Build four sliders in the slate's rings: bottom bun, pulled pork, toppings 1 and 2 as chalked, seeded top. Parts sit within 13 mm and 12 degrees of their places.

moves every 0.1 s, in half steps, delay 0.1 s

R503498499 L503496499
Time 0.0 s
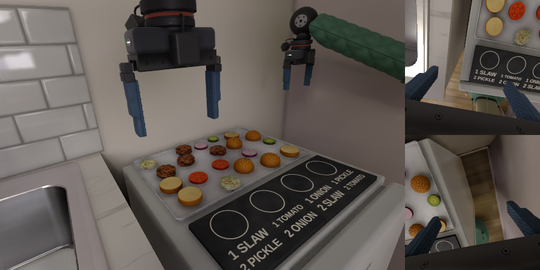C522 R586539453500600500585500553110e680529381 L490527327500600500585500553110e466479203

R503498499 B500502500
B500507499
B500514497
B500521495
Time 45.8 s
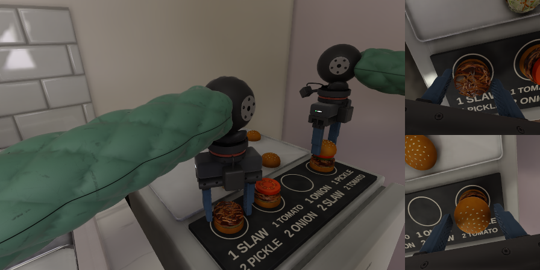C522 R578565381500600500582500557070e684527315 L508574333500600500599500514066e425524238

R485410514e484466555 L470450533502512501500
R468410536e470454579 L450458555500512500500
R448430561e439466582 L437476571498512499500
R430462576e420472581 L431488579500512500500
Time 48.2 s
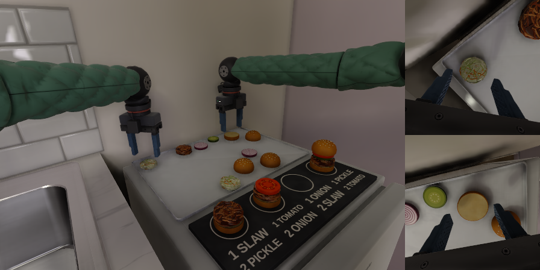C522 R524574446500600500582500557070e611509353 L452574399500600500596500473066e429499274

R500500500 L503498499
hold
R501498498
hold
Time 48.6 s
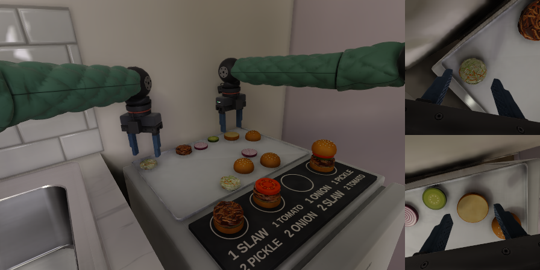C522 R524575447500600500582500557070e611508353 L452575399500600500596500473066e429499274

hold
R502510497 L499512497
R502524497 L499526497
R501532496 L502534497
R501528498 L501530498
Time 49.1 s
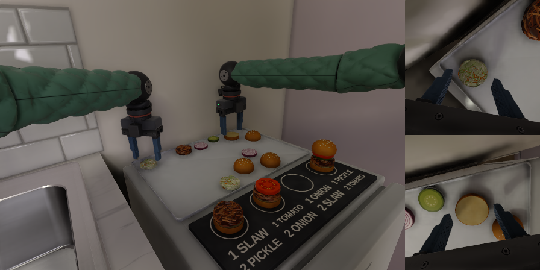C522 R524579446500600500582500557070e609509352 L452579399500600500596500473066e431501275

R502520497 L501522496
R502512497 L501514496
R502504497
L501500498
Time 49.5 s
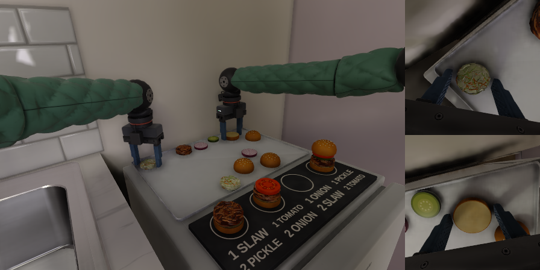C522 R524583446500600500582500557070e609510351 L452583399500600500596500473066e432503275

hold
hold
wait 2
L501494498
hold
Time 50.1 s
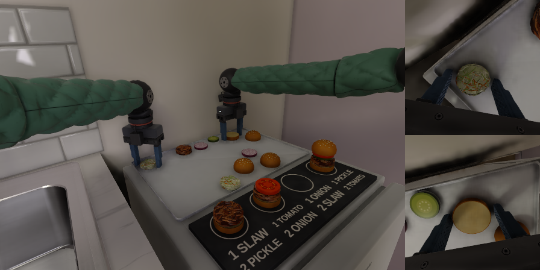C522 R524583446500600500582500557070e608510351 L452583399500600500596500473066e432503275

L499494497
hold
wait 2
R499496497500500500483 L502496497500500500486
hold
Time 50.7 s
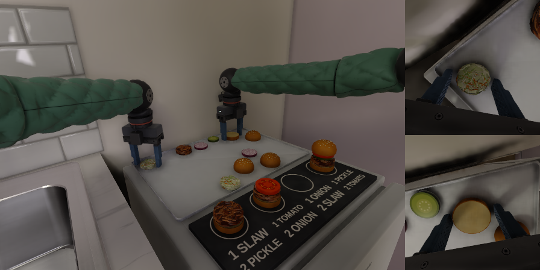C522 R524583446500600500582500557070e608510351 L452583399500600500596500473066e432502275

hold
hold
hold
hold
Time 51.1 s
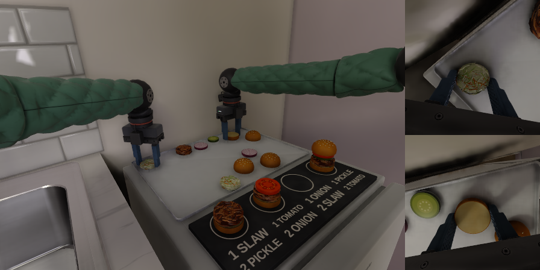C522 R524583446500600500582500557054e608510351 L452583399500600500596500473052e432503275

hold
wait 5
R505470493 L507476490
R507444486 L516456480500498500500
R516428460502496501500 L535442456500494500500
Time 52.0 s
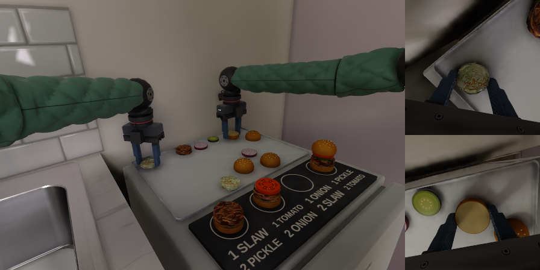C522 R525578445500600500582500557053e612510351 L454579397500600500596500474052e430502273

R526432428500492500500 L552446436500488500500e476504471
R537448404500490500500 L565456421500486500500e478512465
R540464394499490502500 L571464415498484499500e483518464
R542486386497490501500e575532469 L576474411498484499500e489524463
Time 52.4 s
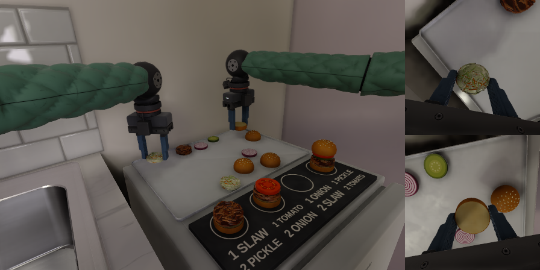C522 R531567428500600501578499562053e630517346 L466570382499600500599501483052e422504263

R540494389497490501500e568526469 L572480416498484499500
R542504386498488499500 L573486412498484499500
R540508386498488499500 L572488414498486499500
R541512385498488499500 L574492410500486500500
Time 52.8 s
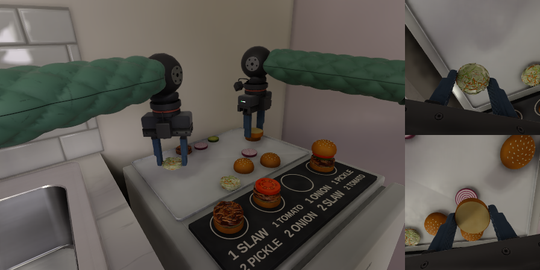C522 R540567406500600501573499568053e647523338 L481567365500600500600500494052e420509254

R541514385497490501500 L576494411500484500500
R542520386497490501500 L574496410498484499500
R541524388498490499500 L574500410498484499500
R538526395498490499500 L567504417500486500500e511530474
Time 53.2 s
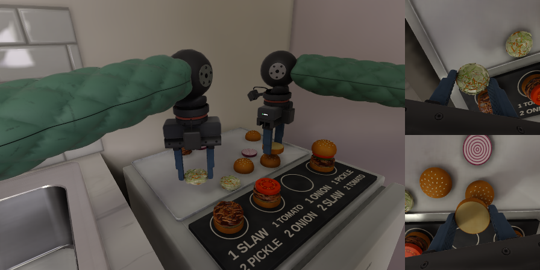C522 R548571383500600501568500573053e662527329 L496566347500600500600500505052e421516245

R534530402498488499500 L562508424500486500500e513528477
R530530418500488500500 L550514438498484499500e515528479
R520530439500490500500 L539518451498486499500
R511526464 L522520472500492500500
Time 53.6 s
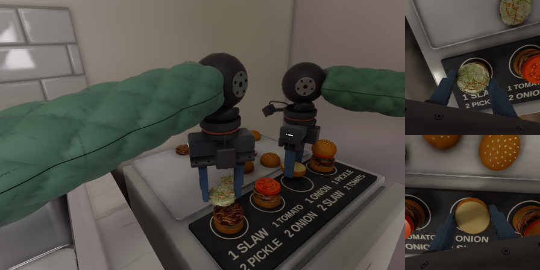C522 R554577367500600501562500578053e672529321 L507569334500600500599500515052e423522240

R504522483 L510520485
R501512496 L501512496
R499504497
hold
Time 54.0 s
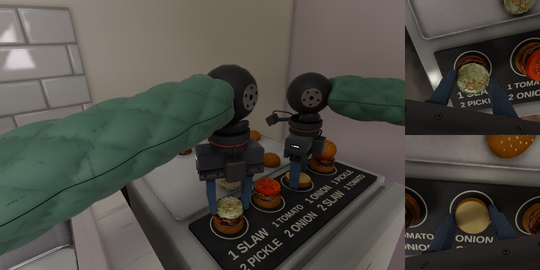C522 R555581365500600500562500578053e673530320 L508572333500600500599500516052e424523239

R499496497500498500500
R499496497
R499496497500500500500
R499498497
hold
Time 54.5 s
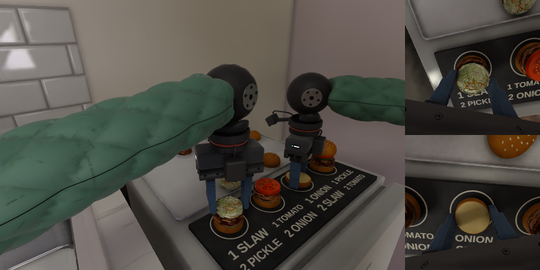C522 R555581365500600500562500579053e673530320 L508572333500600500599500516052e424523239

R499496497
R498494496 L497498498
hold
hold
hold
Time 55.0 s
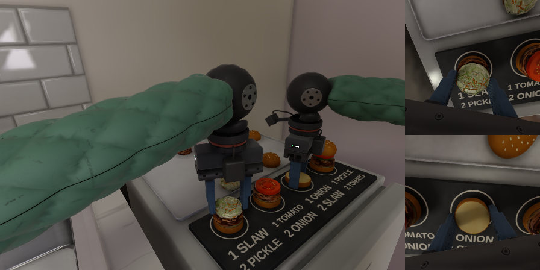C522 R555581364500600500562500579053e673530320 L508572333500600500599500516052e424523239

R498498499500500500514 L499498497500500500517
hold
hold
R499496497
hold
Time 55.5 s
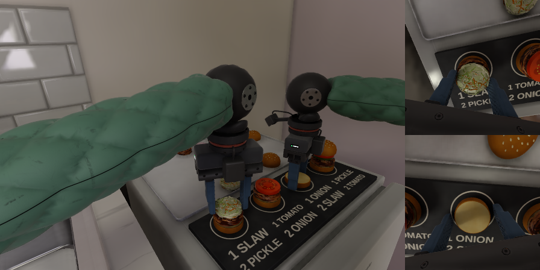C522 R555581365500600500562500579067e673530320 L508572333500600500599500516052e424523239

hold
hold
hold
R499486497500498500500 L499490497500496500500
R498464499500494500500 L499476497500492500500
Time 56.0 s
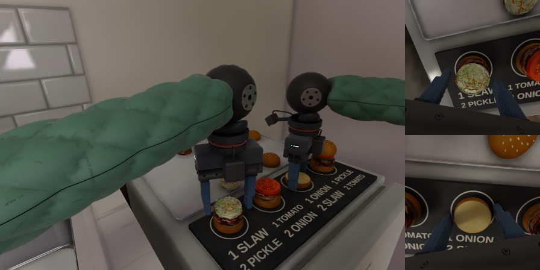C522 R555580365500600500562500579067e673530320 L508572333500600500599500516069e424523239

R483448515500492500500 L491464499501488498500
R461446539500492500500 L475458497501488498500
R439454560501492498500 L455458498500488500500
R427464571501492498500 L438458501500488500500
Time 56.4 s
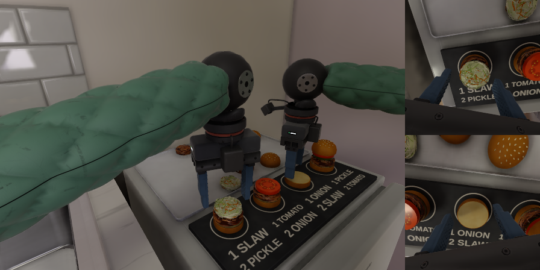C522 R550571370500600500557500582067e665528327 L505565333500600500597500524069e421521237

R424476574500492500500 L430466503500488500500
R426480575502492501500 L427470500500488500500
R426482575502490501500 L425472499500488500500e465472481
R426486575502490501500 L425474499500488500500e465470481
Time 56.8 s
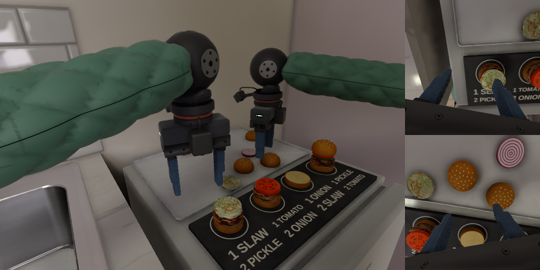C522 R534567386500600500552500585067e648525336 L491559334500600500595500533069e414516232

R427490578502492501500 L424476501500488500500
R428494576502492501500 L427478500500488500500
R428496576502492501500 L426480502500488500500
R428498576500492500500 L426482502500488500500
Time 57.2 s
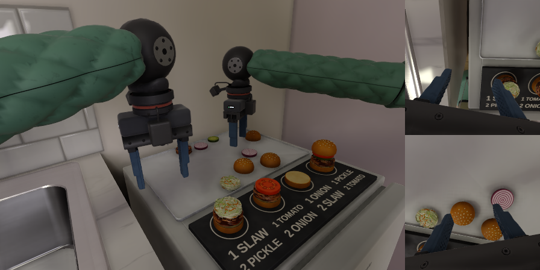C522 R519566402500600499547500588067e629520344 L475555334500600500591500541069e408511226

R428502576503492499500 L426486502500488500500
R428506576503492499500e386452531 L426486502501488503500
R432512574502492501500 L431490501501488503500
R438518569502492501500 L441494501500488500500
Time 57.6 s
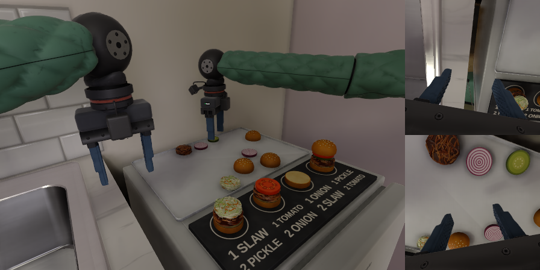C522 R503567418501600500542500591067e608512350 L459552335500600500588500548069e403507221

R450524555502490501500 L454502500500486500500
R468528536502490501500 L471508500500488500500
R486524520 L484508499500490500500
R498512506 L496502499
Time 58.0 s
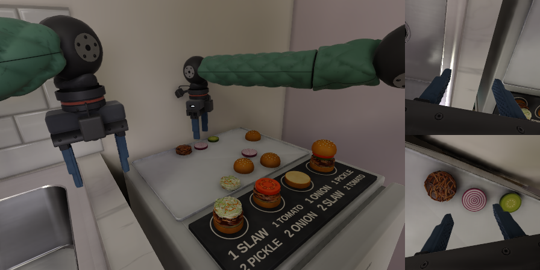C522 R493573428500600499535501593067e594507351 L450554335501600500583500556069e402506218

hold
hold
hold
hold
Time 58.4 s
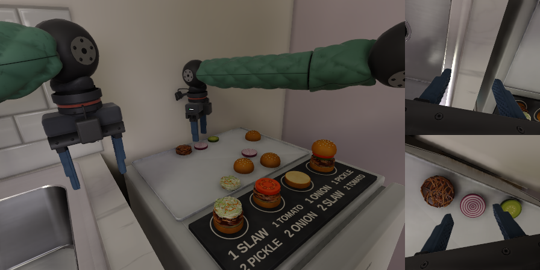C522 R493574429500600500535500594067e594507351 L449554335501600500582500557069e402506218

L503498499
R506496499 L506498499
R506496499 L507498500
hold
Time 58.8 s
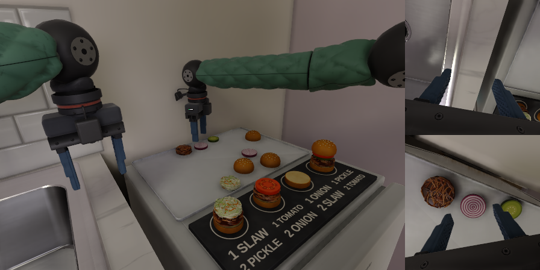C522 R493574429500600500535500594067e595507351 L450554335501600500582500557069e402506218

hold
hold
R503512499
R503528499
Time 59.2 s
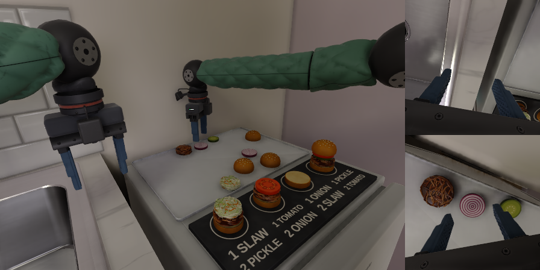C522 R494575429500600500535500593067e594507351 L450554335501600500582500557069e402506218

R504538498
R504534498
R502526497
R502516497
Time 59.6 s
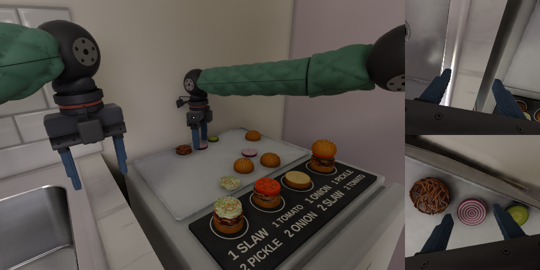C522 R494582429500600500535500594067e592508349 L450554335501600500582500557069e402506218

R502506497
hold
hold
R503496499
R503496499500500500482
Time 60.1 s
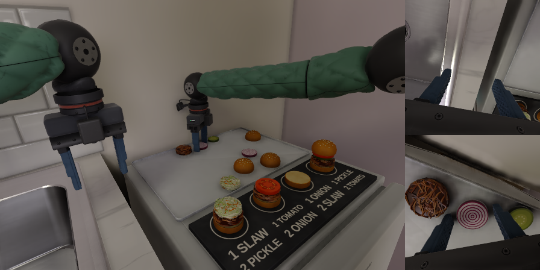C522 R494584429500600500535500594067e592509349 L450554335501600500582500557069e402506218

hold
hold
hold
hold
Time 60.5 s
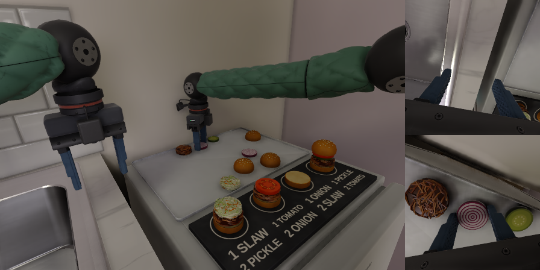C522 R494584429500600500535500594050e592509349 L450554335501600500582500557069e402506218

hold
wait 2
R508476488
R515454474
R528442449500504500500
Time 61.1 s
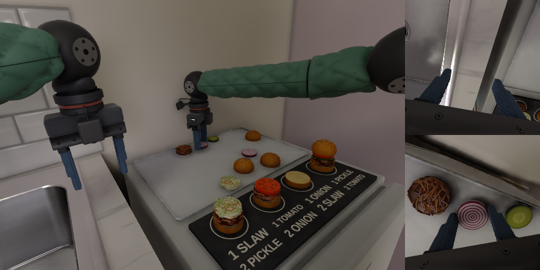C522 R495580427500600500535500593050e596510349 L450554335501600500582500557069e402506218

R539444422500508500500e567524495
R546452405500510500500
R548462399499510502500
R547474396497510501500
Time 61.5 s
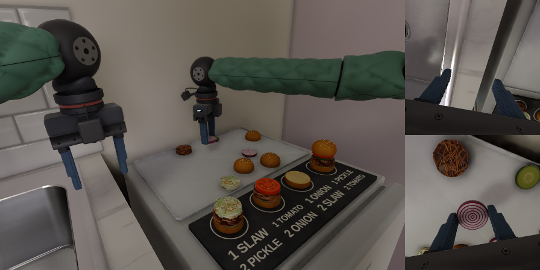C522 R503570410500600501541499591050e614517347 L450554335501600500582500557069e402506218

R550478393498510499500
R551482392498510499500
R552484393498512499500
R551488394497512501500
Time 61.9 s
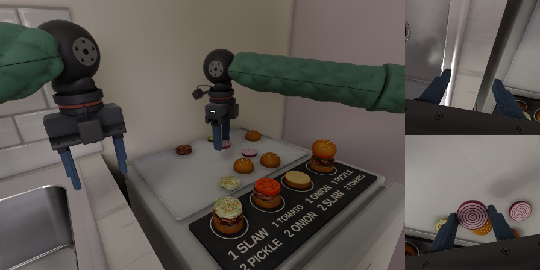C522 R513566388500600501548499588050e630525340 L450554335501600500582500557069e402506218

R552492393499510502500e557528467
R552496393500510500500
R551498394498510499500
R549504398498512499500
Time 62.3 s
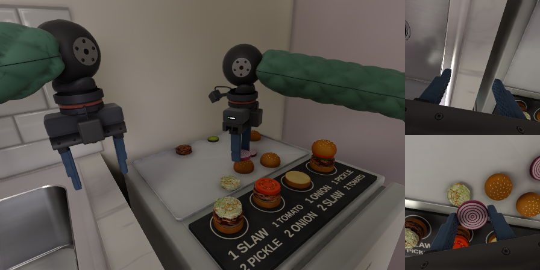C522 R523565367500600501554499584050e643531332 L450554335501600500582500557069e402506218

R546508405498512499500
R537512421498510499500
R530514438497510501500
R518518464
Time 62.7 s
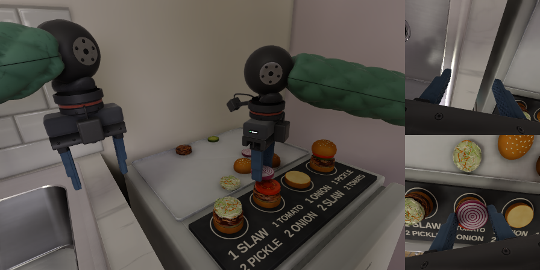C522 R531567351500600500561500580050e652536323 L450554335501600500582500557069e402506218

R510520485500502500500
R505512496
R504504498
hold
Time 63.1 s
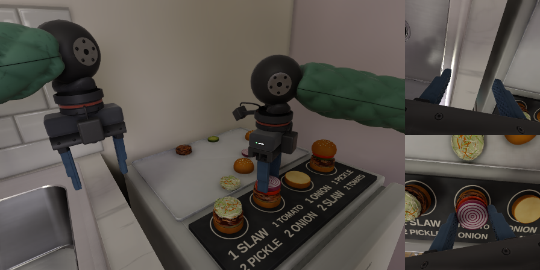C522 R532571349500600500561500579050e653537321 L450554335501600500582500557069e402506218

hold
R501498498500500500517
hold
hold
hold
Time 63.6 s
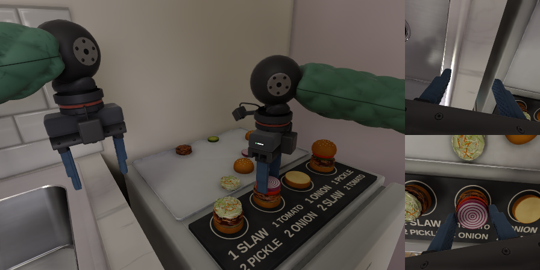C522 R531571349500600500561500579067e653537321 L450554335501600500582500557069e402506218

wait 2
R502484501500502500500
R497464508500506500500
R481456528500508500500
R457470558500510500500
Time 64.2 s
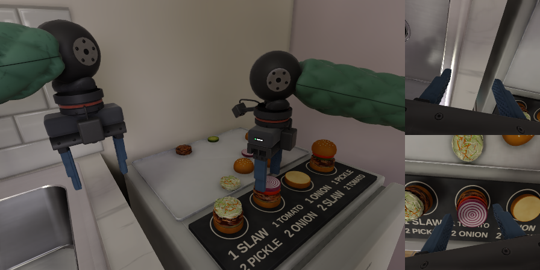C522 R531566350500600500563500577067e650536323 L450554335501600500582500557069e402506218

R439482584500510500500
R434492593500510500500
R431496593502510501500
R431500593502510501500
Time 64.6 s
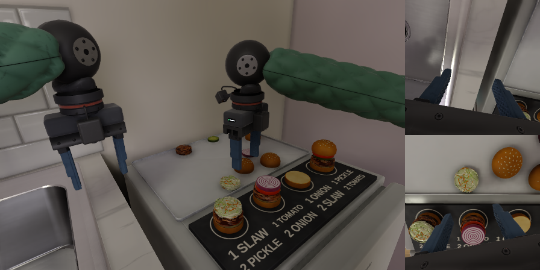C522 R518564367501600500569500573067e634533331 L450554336501600500582500557069e402506218

R434502593502508501500
R432504594502508501500
R432506594502510501500
R431508596502510501500
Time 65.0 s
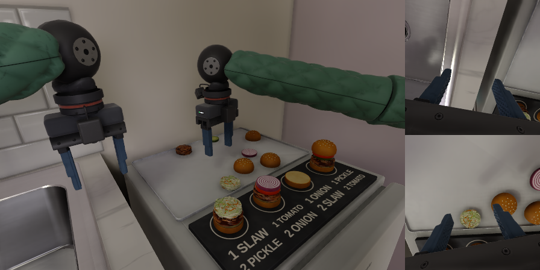C522 R504565386501600499573500568067e616528337 L450554335501600500582500557069e402506218

R431512596502510501500e395452532
R434514593502510501500e394446531
R435516591502510501500
R438518586502510501500
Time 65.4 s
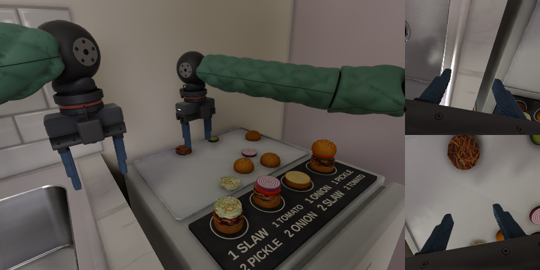C522 R489568406501600499578500563067e596518343 L450554335501600500582500557069e402506218

R451520571502508501500
R464522553503510502500
R481520531
R494510513502504501500
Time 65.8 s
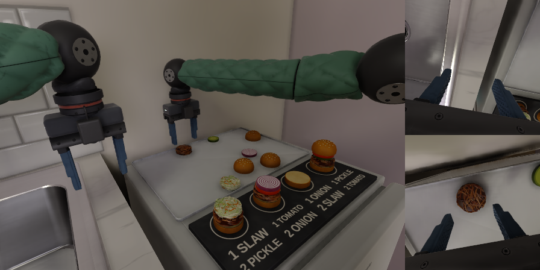C522 R479573419500600499582500557067e582511344 L450554335501600500582500557069e402506218

hold
hold
hold
R503512499
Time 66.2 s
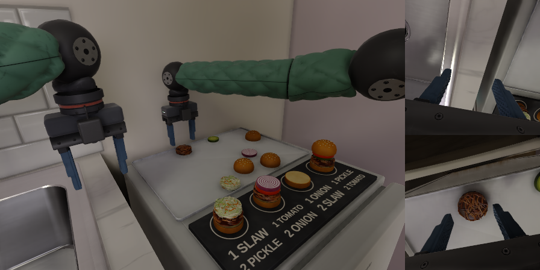C522 R479574420500600500582500557067e581510344 L450554335501600500582500557069e402506218

R503526499
R503534499
R503532499
R504522498502500501500
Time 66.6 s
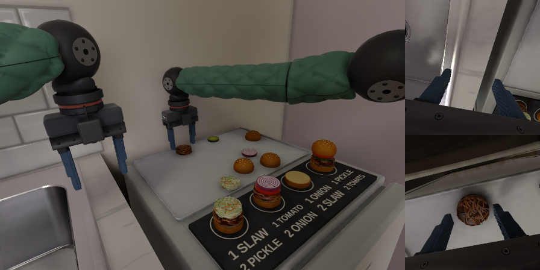C522 R478580420500600500582500557067e579511343 L450554335501600500582500557069e402506218

R506514499
R504504498
hold
hold
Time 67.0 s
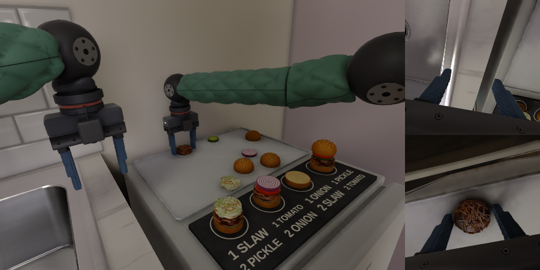C522 R479583420500600500582500557067e579512342 L450554335501600500582500557069e402506218

R503496499
R503496499500500500487
hold
hold
hold
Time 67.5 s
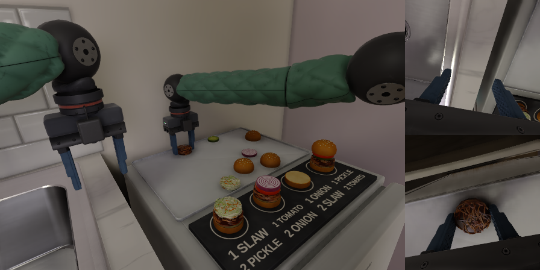C522 R479583420500600500582500557055e579512342 L450554335501600500582500557069e402506218

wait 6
R504496498
hold
hold
hold
R511476491
R523456484
R548448470
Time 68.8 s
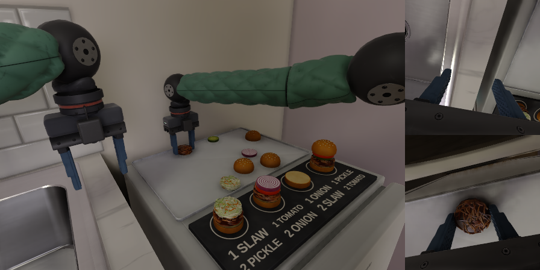C522 R480580419500600500582500557055e583513343 L450554335501600500582500557069e402506218

R567452452e577528502
R581464442
R586470438
R589480435
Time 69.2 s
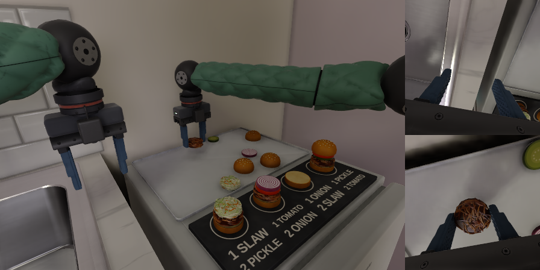C522 R493572410500600501582500557055e605522341 L450554335501600500582500557069e402506218

R590486433
R590492433
R593492433
R592494434
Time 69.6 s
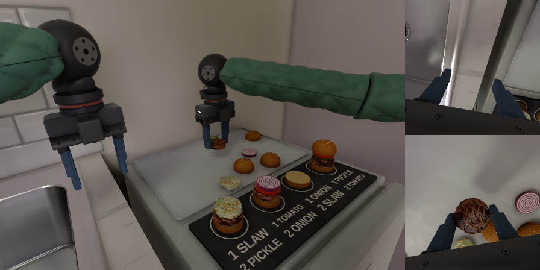C522 R511569397500600501582500557055e625529336 L450554335501600500582500557069e402506218

R593498433e589516474
R590502433
R592504434
R593506433
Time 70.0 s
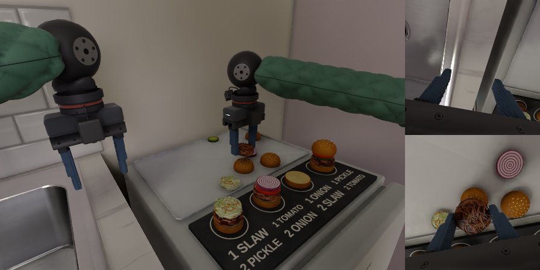C522 R529569383500600501582500557055e646533329 L450554335501600500582500557069e402506218

R590508436
R583510440
R575514445
R560516456
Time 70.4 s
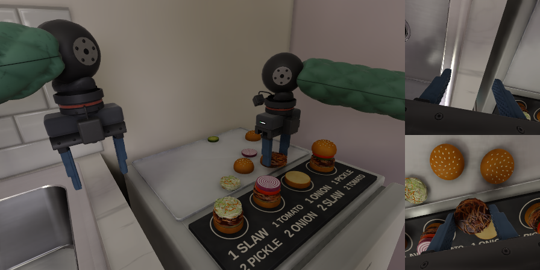C522 R547571371500600501582500557055e664533320 L450554335501600500582500557069e402506218

R548520465
R528520480
R511518491
R502512497
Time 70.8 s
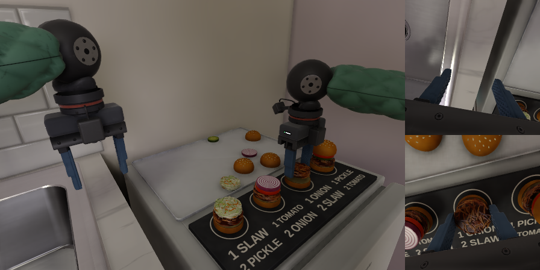C522 R555576365500600500582500557055e671534316 L450554335501600500582500557069e402506218

hold
hold
hold
hold
hold
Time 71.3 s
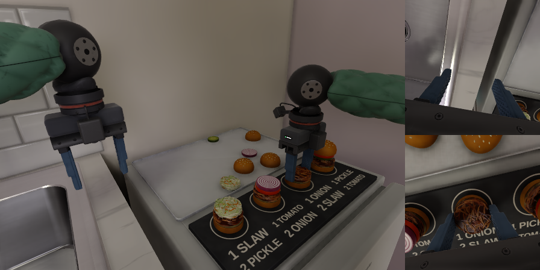C522 R555577365500600500582500557055e671534316 L450554335501600500582500557069e402506218

R500498500
hold
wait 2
R501496498500500500510
hold
